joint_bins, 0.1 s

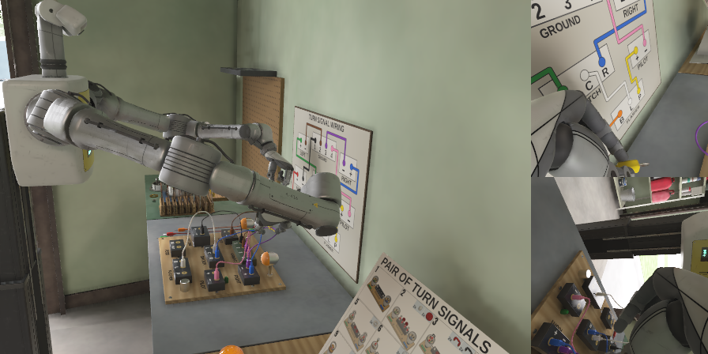R joints 63 59 -83 56 -35 97 -5, 605 -290 227, 13 70 -71, -98 19 0, 13, tips 15 30 134, 17 72 135, 7 47 80, -11 44 71. L joints 59 38 -52 82 79 -55 13, 746 81 220, -19 -27 -94, -79 61 -1, 0, tips 17 -38 134, 17 -61 135, 7 -49 67, -11 -46 60. Torso joints 885. Base. Camera 280 -1316 680, 28 92 -27, 96 -28 3

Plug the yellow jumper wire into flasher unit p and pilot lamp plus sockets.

128 129 128 129 128 128 128 33 128 128 128 128 128 128 128 128 128 128 128 128 132 136 128 131 139 123 111 0 128 128 128 128 128 128 128 128 128 128 128 128 128 128 128 128
